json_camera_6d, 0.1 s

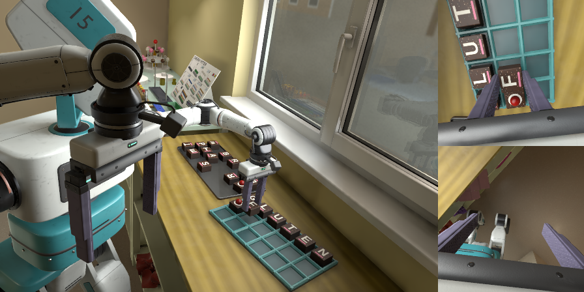R -154 127 538, -10 90 42, -49 32 -81, 128. L 110 200 1166, -10 90 42, -81 17 -57, 44. Base. Camera 726, 10 -90 -42
{"right": {"position": [-0.154, 0.127, 0.538], "rotation": [0.866, 0.290, -0.408, -0.489, 0.321, -0.811], "gripper": 0.128}, "left": {"position": [0.110, 0.200, 1.166], "rotation": [0.583, 0.395, -0.710, -0.806, 0.169, -0.568], "gripper": 0.044}, "base": [0.000, 0.000, 0.000]}

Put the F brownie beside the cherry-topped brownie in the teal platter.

{"right": {"position": [-0.155, 0.127, 0.538], "rotation": [0.866, 0.290, -0.408, -0.489, 0.321, -0.811], "gripper": 0.128}, "left": {"position": [0.110, 0.209, 1.169], "rotation": [0.584, 0.395, -0.710, -0.805, 0.169, -0.568], "gripper": 0.044}, "base": [0.000, 0.000, 0.000]}
